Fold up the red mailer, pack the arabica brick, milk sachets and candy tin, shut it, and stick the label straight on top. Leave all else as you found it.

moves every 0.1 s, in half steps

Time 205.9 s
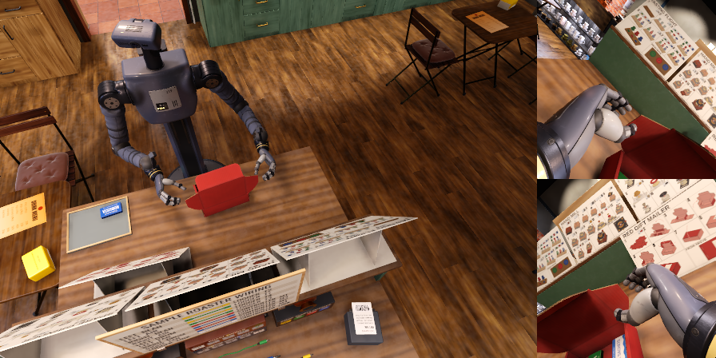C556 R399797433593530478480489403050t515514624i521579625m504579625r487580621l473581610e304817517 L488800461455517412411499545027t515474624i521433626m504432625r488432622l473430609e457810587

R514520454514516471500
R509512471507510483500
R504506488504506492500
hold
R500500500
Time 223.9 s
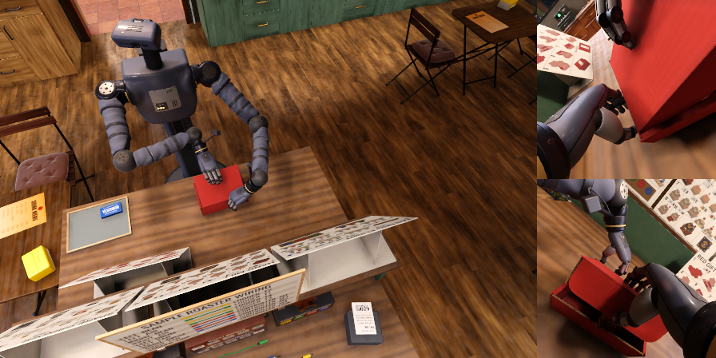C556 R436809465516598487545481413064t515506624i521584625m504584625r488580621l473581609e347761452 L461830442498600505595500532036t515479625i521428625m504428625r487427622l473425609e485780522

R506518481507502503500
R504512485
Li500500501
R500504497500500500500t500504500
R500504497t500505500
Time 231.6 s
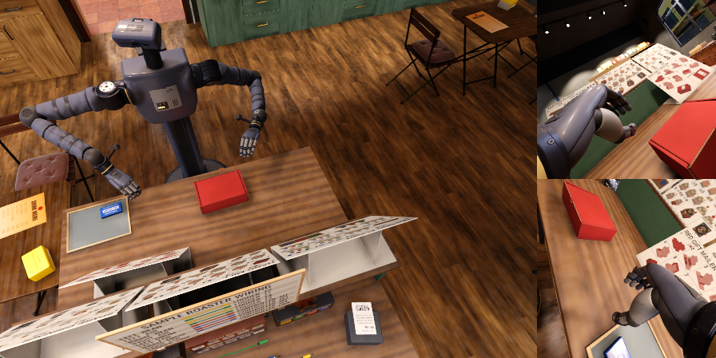C556 R339809448508600496587492451063t515508625i521586625m504586626r487586622l473588609e246738494 L469790485481564426517577562027t515474624i521432625m504432626r487432621l473430609e475783614

L501500502 B491500536
R502500499 B489500543
L501500502 B488499549
B486499555
B485499560
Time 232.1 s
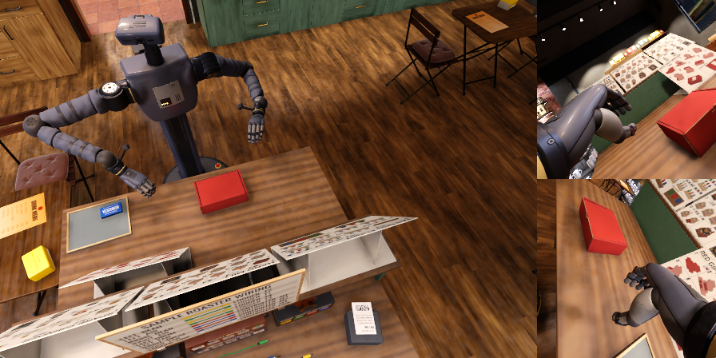C556 R356809450508600497594492466063t515508625i521586625m504586626r487586622l473588609e256738480 L478790509493564424506577564027t515474624i521432625m504432626r487432621l473430609e462783636

B483499564
B482499569
B481499573
L500498503 B480499577
B480498580
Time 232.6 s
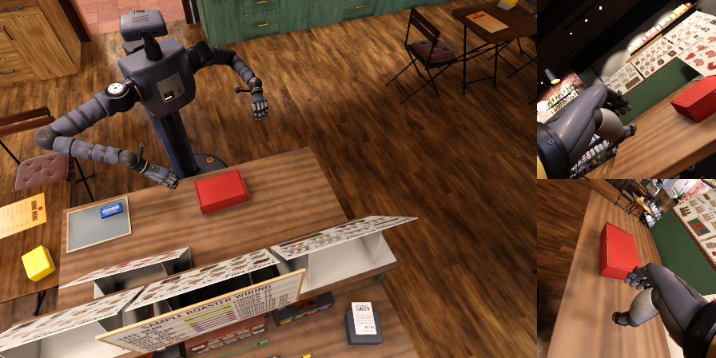C556 R381809459508600500599492491063t515508625i521586625m504586626r487586622l473588609e277738462 L484790547513564424490577563027t515474624i521432625m504432626r487432621l473430609e436783666

R501500502 L498500501500498500500 B479498583
B478498584
R500500500 B478498585
B478498586
L500500500 B478498586
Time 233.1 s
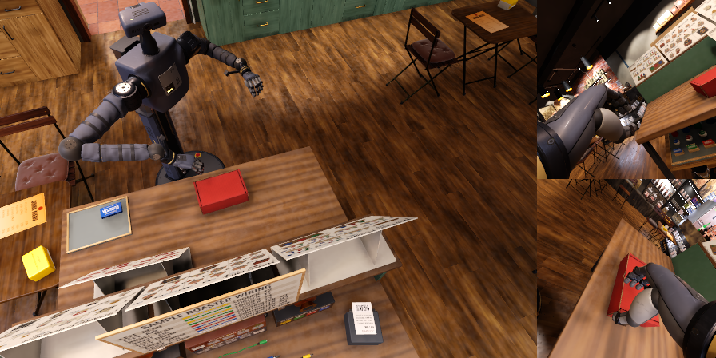C556 R407809478508600502597492522063t515508625i521586625m504586626r487586622l473588609e307738448 L477790594536564432470577557027t515474624i521432625m504432626r487432621l473430609e394783692

B478498584
B479498583
B479498581
B480498579
B480498576
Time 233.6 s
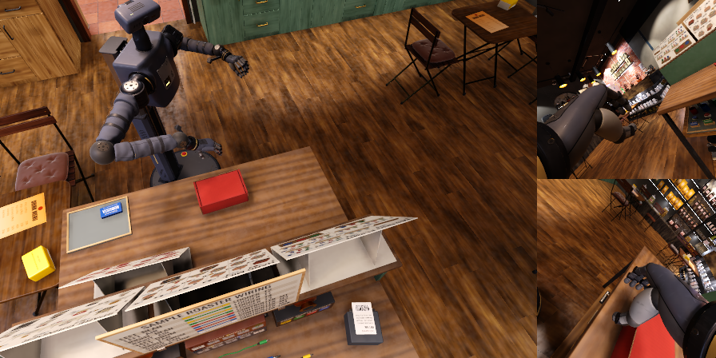C556 R424809501507600504587492548063t515508625i521586625m504586626r487586622l473588609e339738445 L459790632554564445455577546027t515474624i521432625m504432626r487432621l473430609e348783703

B481498572
B482498568
R499500498 B484498563
B485498558
L502500499 B487499552
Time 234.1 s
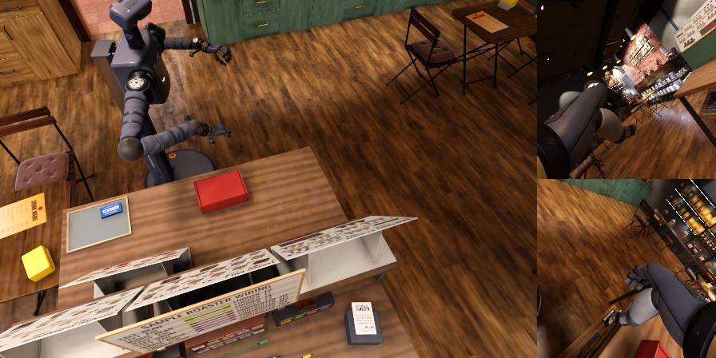C556 R433809527506600506571492570063t515508625i521586625m504586626r487586622l473588609e364738449 L431790663567564462444577532027t515474624i521432625m504432626r487432621l473430609e309783702

B488499547
B490499541
L502500499 B491499535
R499500498 L502500499500502500500 B493499528
B495499521
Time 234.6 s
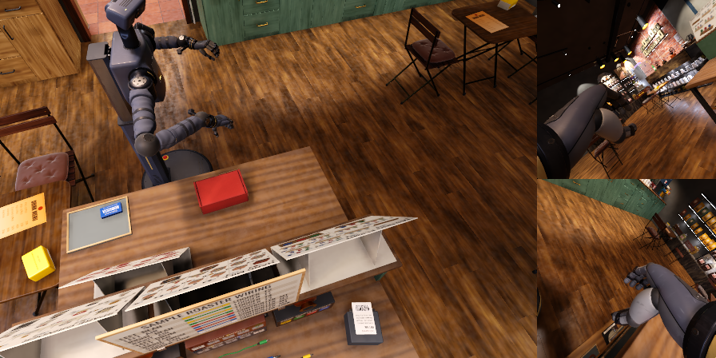C556 R435809542505600507560492580063t515508625i521586625m504586626r487586622l473588609e378738455 L414790675571564472440577524027t515474624i521432625m504432626r487432621l473430609e287783697

B497499514
R502500499 L503500498
B502499503
B506499501
B512499501
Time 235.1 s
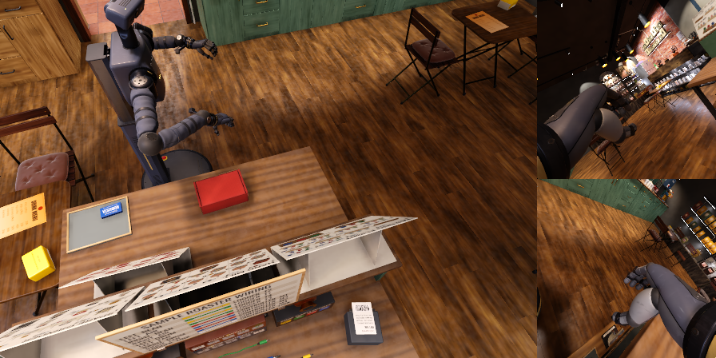C556 R436809544505600507558491581063t515508625i521586625m504586626r487586622l473588609e381738456 L412790677572564473440577523027t515474624i521432625m504432626r487432621l473430609e285783696

B517499502
B522499504
B527499505
B532500506
B537500507
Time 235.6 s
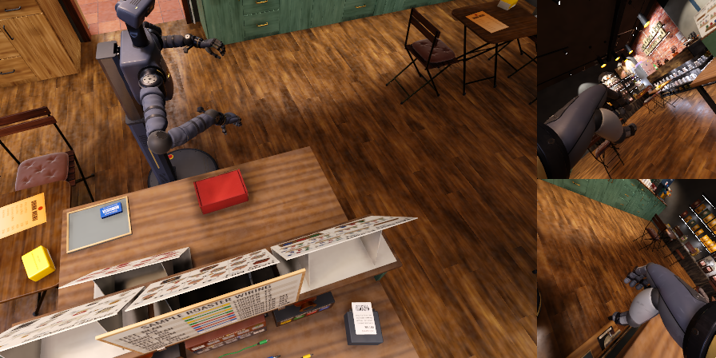C556 R448809545505600507559491580063t515508625i521586625m504586626r487586622l473588609e391738458 L425790679572564472440577524027t515474624i521432625m504432626r487432621l473430609e299783700

B542500507
B546500506
B550501506
B554501505
B558501504
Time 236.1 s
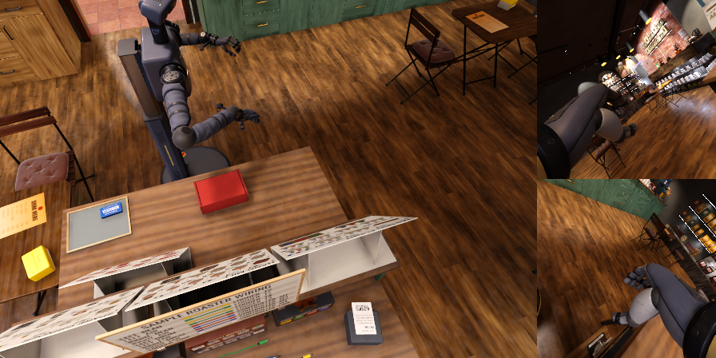C556 R472809552505600507559491580063t515508625i521586625m504586626r487586622l473588609e416738464 L449790685572564472440577523027t515474624i521432625m504432626r487432621l473430609e323783706

B561501502
B564501502
B567501501
B569501500
B571501499
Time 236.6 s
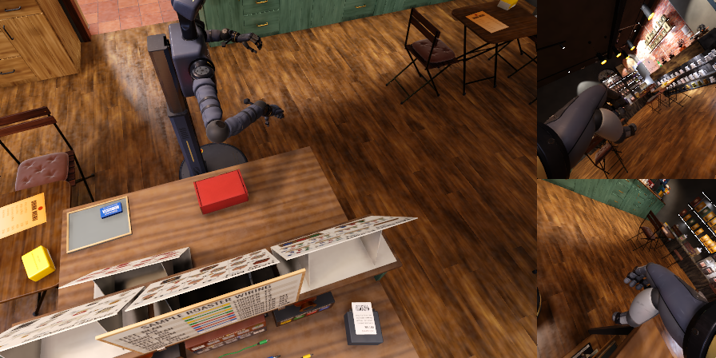C556 R502809559505600507559492580063t515508625i521586625m504586626r487586622l473588609e449738473 L479790693572564472440577523027t515474624i521432625m504432626r487432621l473430609e356783714

B573501498
B574501497
B575501497
B576501496
B577501496
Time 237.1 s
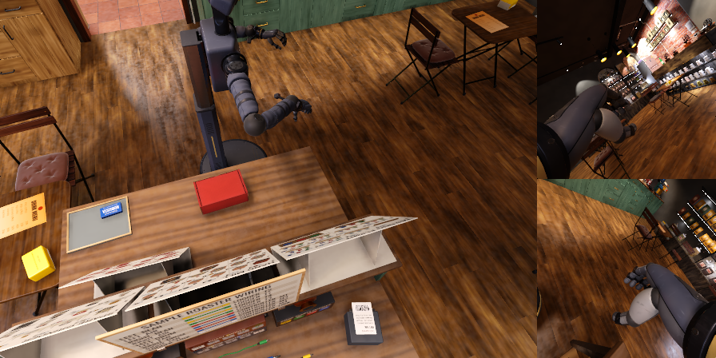C556 R544809570505600507559492580063t515508625i521586625m504586626r487586622l473588609e488738482 L522790703571564472440577524027t515474624i521432625m504432626r487432621l473430609e395783724

B576500496
B576500496
R499500498 B575500497
B574500498
B572500497
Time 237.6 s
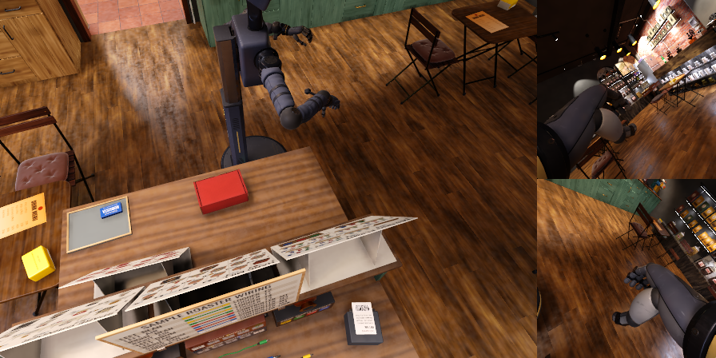C556 R583809578505600507560492580063t515508625i521586625m504586626r487586622l473588609e525738491 L562790712571564471441577524027t515474624i521432625m504432626r487432621l473430609e436783734

B570500497
B567500498
B565500498
B562500498
B559500498
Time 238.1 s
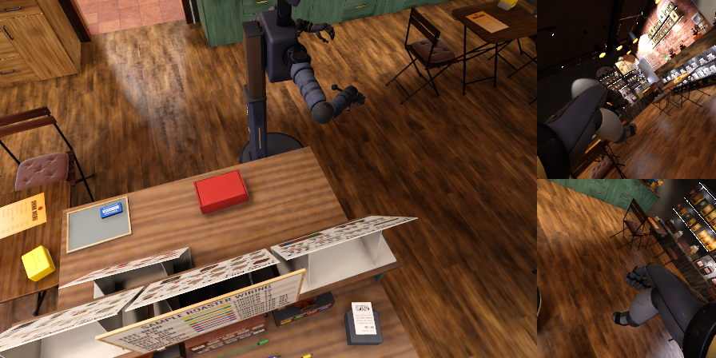C556 R617809585505600507560492579063t515508625i521586625m504586626r487586622l473588609e559738499 L597790719571564471441577525027t515474624i521432625m504432626r487432621l473430609e471783742

B555500499
B552500499
B547500499
B543500498
B538500499
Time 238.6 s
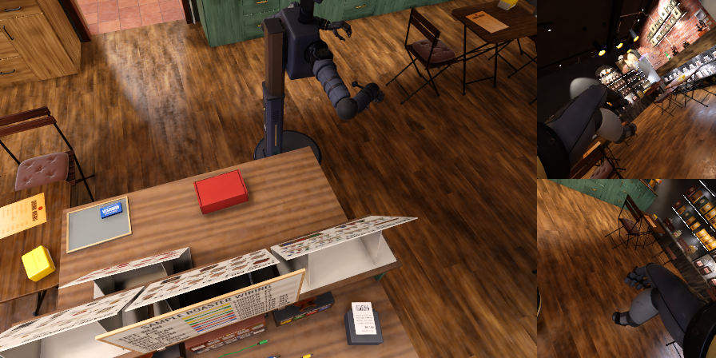C556 R643809590505600507561492579063t515508625i521586625m504586626r487586622l473588609e584738504 L624790725571564470441577525027t515474624i521432625m504432626r487432621l473430609e498783748

B534500499
B529500499
B524500499
B519500500
B513500500
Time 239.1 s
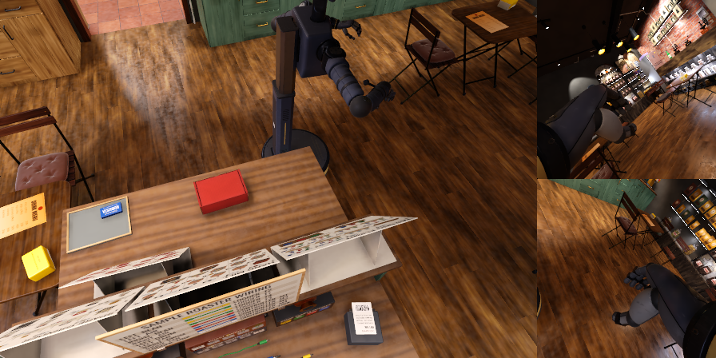C556 R658809593505600507561492579063t515508625i521586625m504586626r487586622l473588609e598738507 L639790727571564470441577525027t515474624i521432625m504432626r487432621l473430609e512783752

B508500500
hold
B503500498
B505500494
B509500488
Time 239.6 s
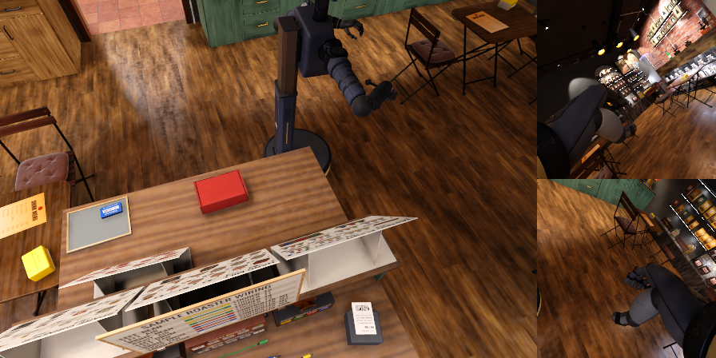C556 R660809593505600507562491578063t515508625i521586625m504586626r487586622l473588609e600738508 L642790727571564470441577526027t515474624i521432625m504432626r487432621l473430609e516783752

B513500482
B516500477
B520500472
R499500498 B524500468
B527499463
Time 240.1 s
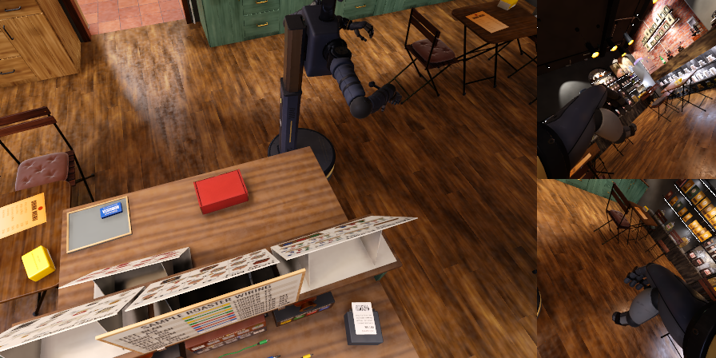C556 R665809585506600506568491573063t515508625i521586625m504586626r487586622l473588609e598738506 L658790721568564464444577530027t515474624i521432625m504432626r487432621l473430609e535783757

B530499458
B534499454
B537498451
L503500498 B540498446
B543498443
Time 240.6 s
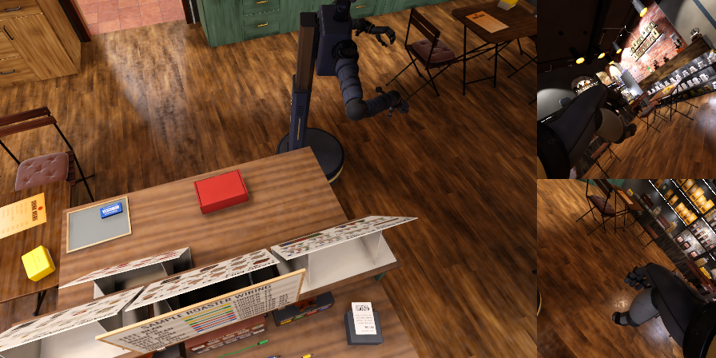C556 R672809569507600505580492560063t515508625i521586625m504586626r487586622l473588609e592738502 L689790703560564453450577540027t515474624i521432625m504432626r487432621l473430609e574783760

B546498440
B548497435
R500500497 B551497431
B553496429
B555496426
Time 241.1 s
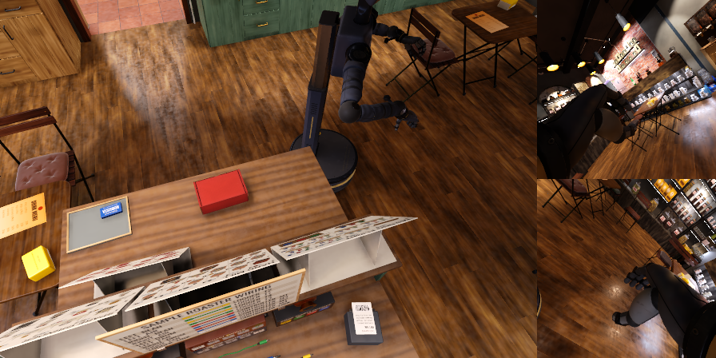C556 R677809547508600504591492541063t515508625i521586625m504586626r487586622l473588609e584738498 L723790675549564441459577550027t515474624i521432625m504432626r487432621l473430609e629783753

B557496424
B559495423
B561495420
B562495418
B563495418
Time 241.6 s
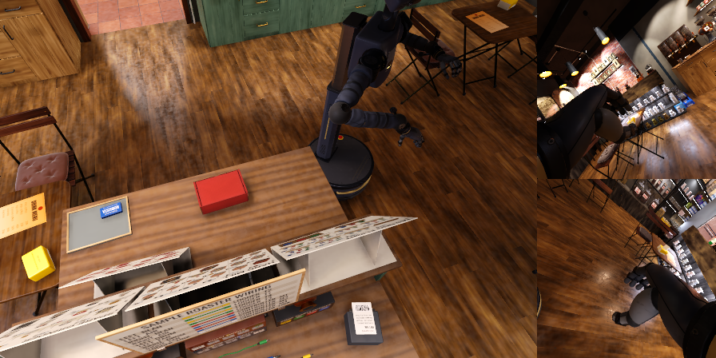C556 R676809513508600501599492510063t515508625i521586625m504586626r487586622l473588609e573738497 L760790620527564428477577560027t515474624i521432625m504432626r487432621l473430609e691783728

B564494415
R497500500 B565494414
B566494414
B567494415
B567494414
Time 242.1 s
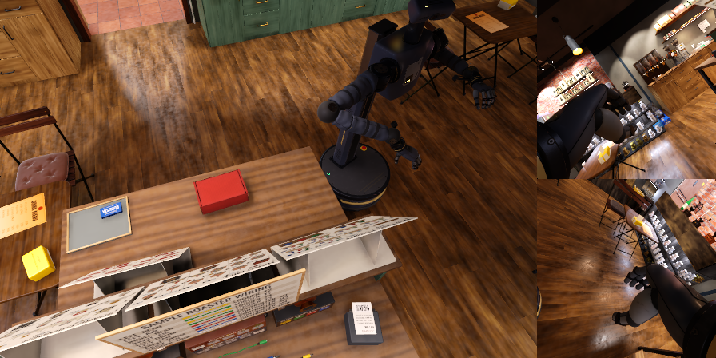C556 R663809482508600498597492478063t515508625i521586625m504586626r487586622l473588609e561738499 L777790555503564423498577564027t515474624i521432625m504432626r487432621l473430609e746783680

B566494413
B566494413
B566494414
B565494415
B564494416
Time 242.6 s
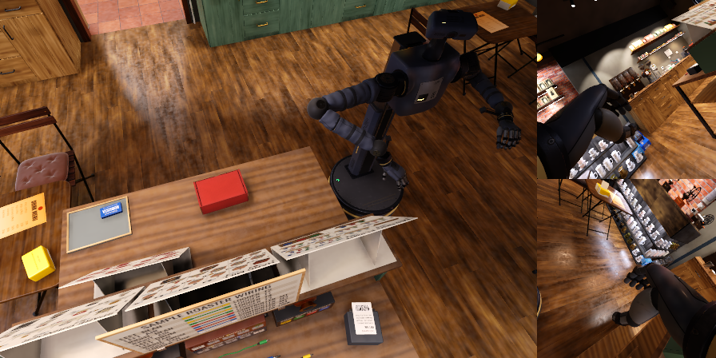C556 R642809455507600496585492448063t515508625i521586625m504586626r487586622l473588609e550738506 L773790488478564427519577561027t515474624i521432625m504432626r487432621l473430609e784783616

B563494418
B562495420
B560495422
B559495423
B557495425
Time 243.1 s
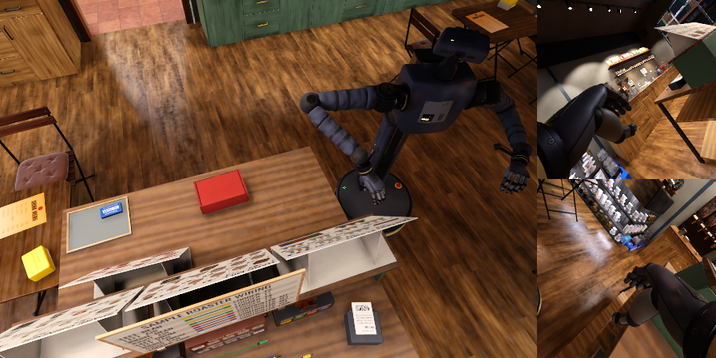C556 R617809440506600494567492426063t515508625i521586625m504586626r487586622l473588609e543738514 L753790435458564436535577554027t515474624i521432625m504432626r487432621l473430609e799783548

B555495429
B553496433
B551496437
R500500500 B548497440
B545497444
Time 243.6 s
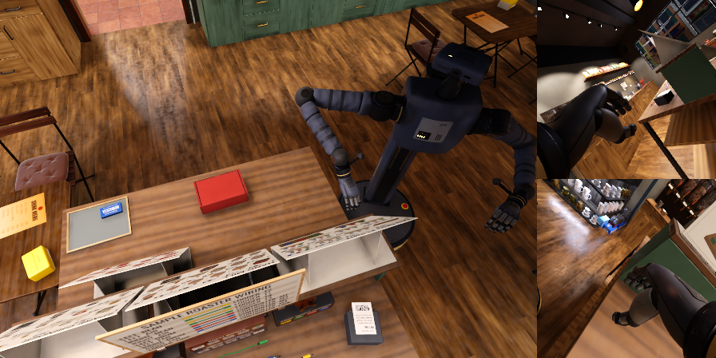C556 R588809431504600493542492410063t515508625i521586625m504586626r487586622l473588609e539738523 L716790387441564451549577541027t515474624i521432625m504432626r487432621l473430609e795783488

B543497448
B540498451
B537498456
B534498460
B531499463
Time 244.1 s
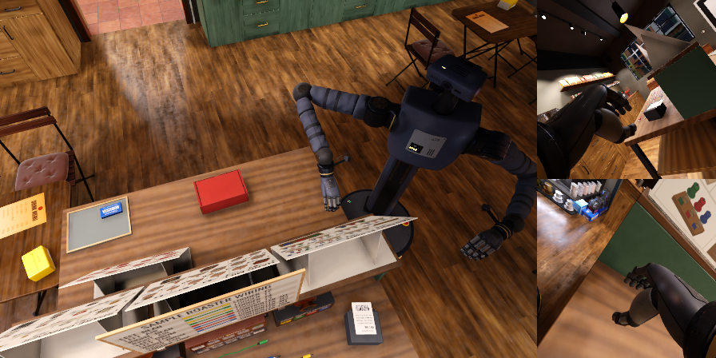C556 R567809431502600492524492403063t515508625i521586625m504586626r487586622l473588609e537738530 L684790362433564463556577531027t515474624i521432625m504432626r487432621l473430609e782783446

B527499469
L502500503 B524499473
R503500500 B521499477
L503498500 B517499482
B513500485
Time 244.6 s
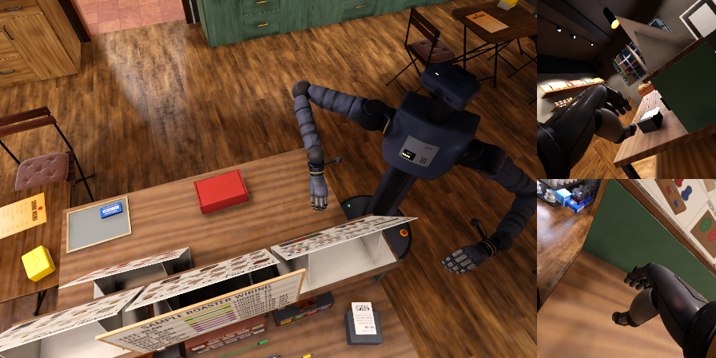C556 R556809431502600492513492401063t515508625i521586625m504586626r487586622l473588609e536738533 L664790350429564471559577524027t515474624i521432625m504432626r487432621l473430609e770783423

R502498499 L503498500 B509500489
B506500492
hold
L501500502
hold
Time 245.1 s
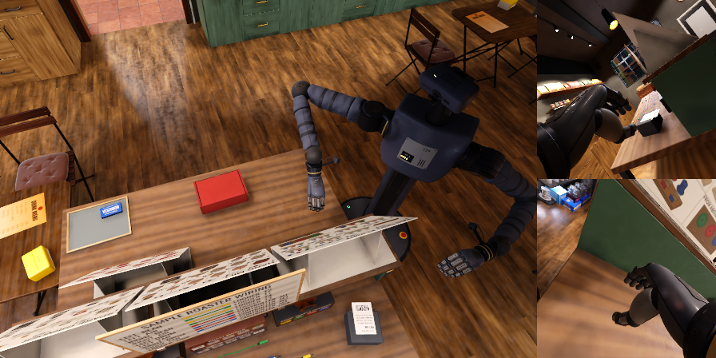C556 R553809431501600492511492401063t515508625i521586625m504586626r487586622l473588609e536738533 L661790348429564472560577523027t515474624i521432625m504432626r487432621l473430609e768783419

hold
hold
hold
hold
hold
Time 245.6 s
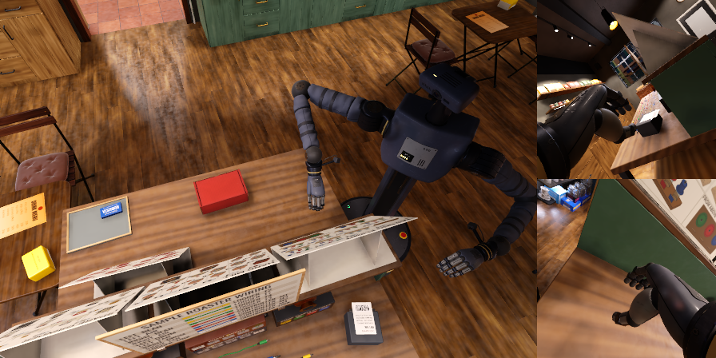C556 R553809431501600492511492401063t515508625i521586625m504586626r487586622l473588609e536738534 L660790348429564472560577523027t515474624i521432625m504432626r487432621l473430609e767783419

L466514483500504500500t500502500i500498500m500499499r500498500l500498500
L431528465500508503500
L416534454500510503500m500499500
L416536454501510502500e434542424
L418534457498510501500e424544434
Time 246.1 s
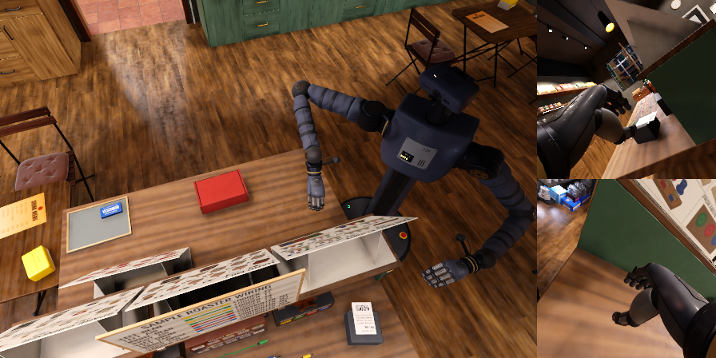C556 R553809431501600492511492401063t515508625i521586625m504586626r487586622l473588609e536738534 L644797340426563477560578519030t515476624i521431625m504431625r487430622l473428609e757790402

L418532460498510501500e416546444
L417534458498510501500
L418534457500510503500
L423532461500510503500
L434526469500508500500
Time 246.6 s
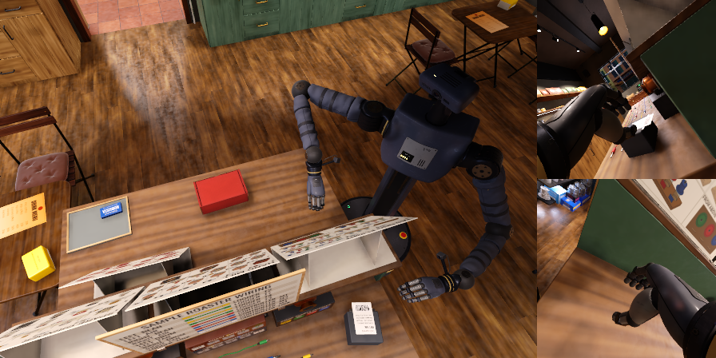C556 R553809431501600492511492401063t515508625i521586625m504586626r487586622l473588609e536738534 L625805330423562483560579513030t515476624i521431625m504431625r487430622l473428609e734801390

L455518478500504500500
L474510487500502500500
L488504494
hold
hold
hold
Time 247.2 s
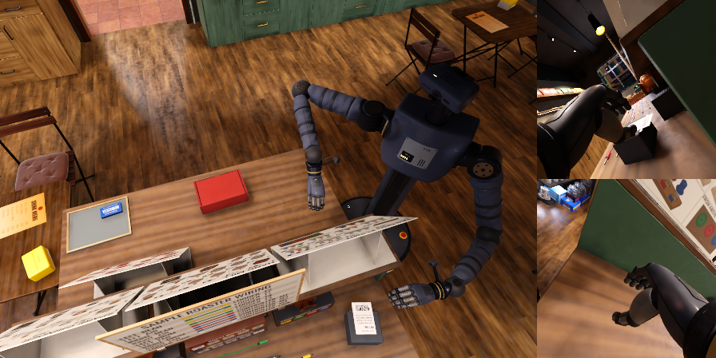C556 R553809431501600492511492401063t515508625i521586625m504586626r487586622l473588609e536738534 L616808326422562486561579511030t515476624i521430625m504431625r487430622l473428609e726802386

hold
L493522497497500507500
L485542496498500514500
L479552498497500517500
L478546496496500515500
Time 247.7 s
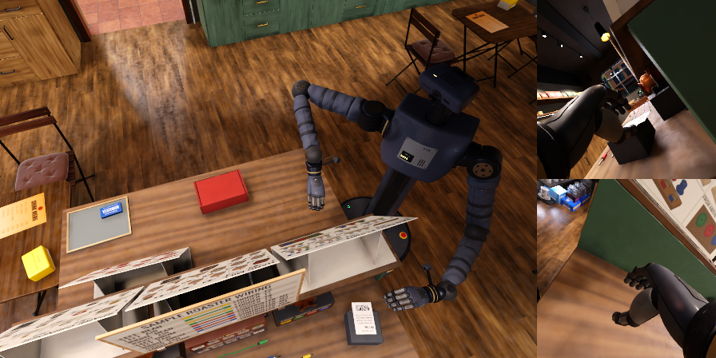C556 R553809431501600492511492401063t515508625i521586625m504586626r487586622l473588609e536738534 L612816325417554485553584510030t515476624i521430625m504431625r487430622l473428609e717808391

L475540496496500512500
L469530495498500511500
L463520492500500507500
L459514494501500504500
L464508494
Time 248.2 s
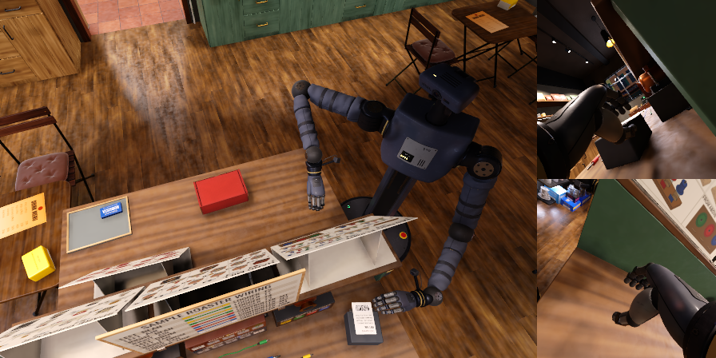C556 R553809431501600492511492401063t515508625i521586625m504586626r487586622l473588609e536738534 L603823324413547485546588509030t515476624i521430625m504431625r487430622l473428609e703811393

L472506495
L477504495
L478504496
L486502498
L494500499
